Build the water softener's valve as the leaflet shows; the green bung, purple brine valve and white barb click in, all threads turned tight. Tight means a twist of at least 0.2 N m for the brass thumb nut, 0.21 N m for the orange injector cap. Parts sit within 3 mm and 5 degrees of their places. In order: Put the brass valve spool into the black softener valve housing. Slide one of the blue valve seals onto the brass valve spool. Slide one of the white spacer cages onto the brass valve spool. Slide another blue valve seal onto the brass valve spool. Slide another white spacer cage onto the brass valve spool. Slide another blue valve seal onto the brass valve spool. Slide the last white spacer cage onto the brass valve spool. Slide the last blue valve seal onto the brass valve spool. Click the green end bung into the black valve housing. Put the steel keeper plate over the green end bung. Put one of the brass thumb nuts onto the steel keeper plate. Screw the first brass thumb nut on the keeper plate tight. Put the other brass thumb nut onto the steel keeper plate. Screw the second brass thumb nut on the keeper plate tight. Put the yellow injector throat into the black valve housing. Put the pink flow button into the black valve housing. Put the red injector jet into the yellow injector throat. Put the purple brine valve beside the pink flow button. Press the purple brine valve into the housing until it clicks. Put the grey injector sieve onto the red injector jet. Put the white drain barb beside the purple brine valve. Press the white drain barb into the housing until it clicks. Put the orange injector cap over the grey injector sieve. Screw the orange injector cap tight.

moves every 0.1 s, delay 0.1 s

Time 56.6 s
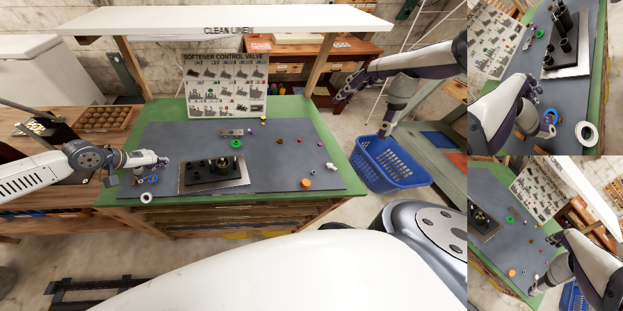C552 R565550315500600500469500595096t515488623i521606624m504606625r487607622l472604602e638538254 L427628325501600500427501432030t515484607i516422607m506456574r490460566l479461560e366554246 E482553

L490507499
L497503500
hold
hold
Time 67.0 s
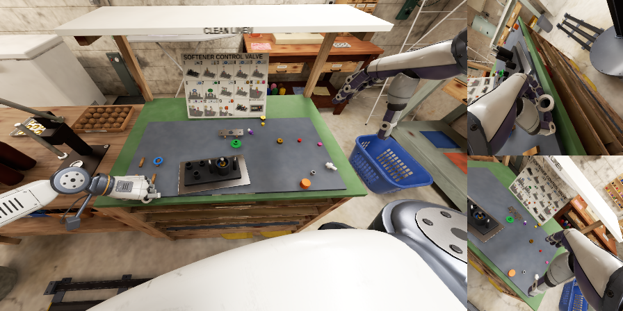C552 R565550315500600500469500595096t515488623i521606624m504606625r487607622l472604602e638538254 L423637306499597523400500495022t516479607i517428608m506457574r490460566l479461560e363560231 E482553

Lt500502500i500501500
Lt500499499i500502499m500500498r500499498l500500498
L500500500t500498499i500502499m500500497r500500497
L500494500t500495499i500504499m500500497l501500497
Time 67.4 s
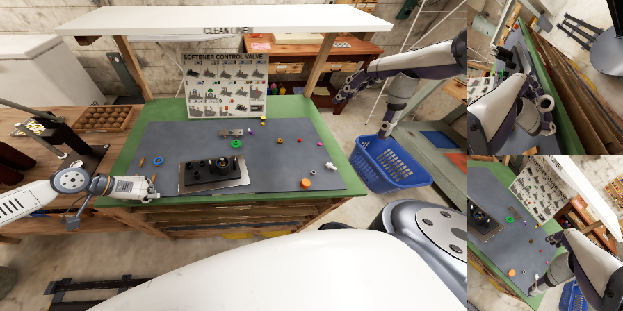C552 R565550315500600500469500595096t515488623i521606624m504606625r487607622l472604602e638538254 L423637306499597523400500495021t516479606i517430607m506457573r490460565l479461559e363560231 E482553

L501487500m500500497r500500497
L504479502499499500500m500500497r500500497l501500497
L509475504498497500500i501505499m500500497r500500497e500489505
L522472509494492499500m500500497r500500497l500500498e502488517
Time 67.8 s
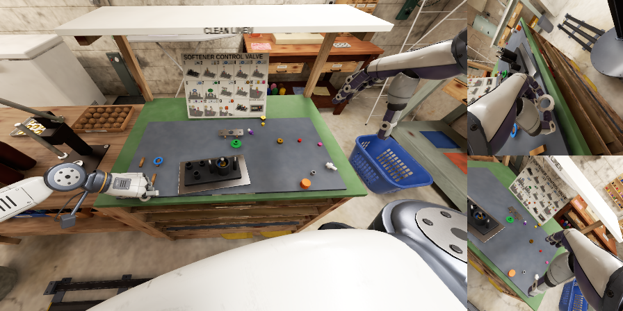C552 R565550315500600500469500595096t515488623i521606624m504606625r487607622l472604602e638538254 L424633306499597523400500495019t516478606i517430608m506457569r490460562l479461556e363559231 E482553

L536470514490487499500m500500497l500499498e505486531
L548468518487483498500e510485544
L553467521486481497500m500499498r500499498e515482550
L555468521485480495500l500499499e519482551
